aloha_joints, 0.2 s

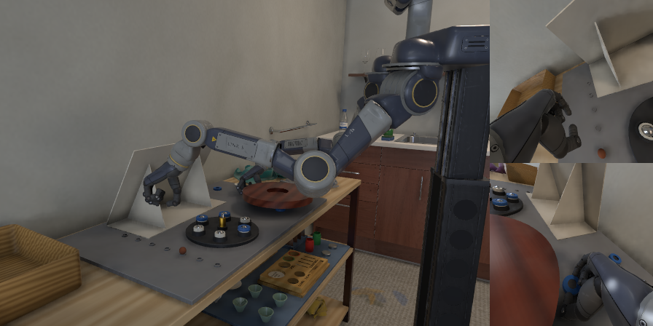R joints 52 44 -59 52 76 -60 -37, 568 -295 8, -12 32 -94, 93 36 0, 21, tips 17 21 106, 17 70 107, 6 43 73, -10 40 65, -21 39 59. L joints 27 55 -38 56 27 -67 6, 687 282 139, -2 0 -100, -100 -2 2, 9, tips 18 -30 106, 18 -64 108, 6 -43 74, -10 -41 66, -22 -39 59. Torso joints 652. Base. Camera 269 1132 455, 22 -96 -20, -97 -22 1
[0.468, 0.964, -0.660, 0.974, 0.477, -1.162, 0.104, 0.10, 0.018, -0.030, 0.106, 0.018, -0.064, 0.108, 0.006, -0.043, 0.074, -0.010, -0.041, 0.066, -0.022, -0.039, 0.059, 0.905, 0.777, -1.030, 0.905, 1.324, -1.044, -0.643, 0.22, 0.017, 0.021, 0.106, 0.017, 0.070, 0.107, 0.006, 0.043, 0.073, -0.010, 0.040, 0.065, -0.021, 0.039, 0.059, 0.652, 0.000, 0.000, 0.000]

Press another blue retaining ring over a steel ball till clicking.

[0.468, 0.964, -0.660, 0.974, 0.477, -1.162, 0.104, 0.09, 0.017, -0.029, 0.106, 0.017, -0.064, 0.107, 0.006, -0.043, 0.074, -0.010, -0.041, 0.066, -0.022, -0.039, 0.059, 0.917, 0.785, -1.042, 0.927, 1.326, -1.051, -0.623, 0.17, 0.017, 0.024, 0.105, 0.017, 0.067, 0.106, 0.006, 0.043, 0.070, -0.010, 0.040, 0.062, -0.020, 0.039, 0.056, 0.652, 0.000, 0.000, 0.000]
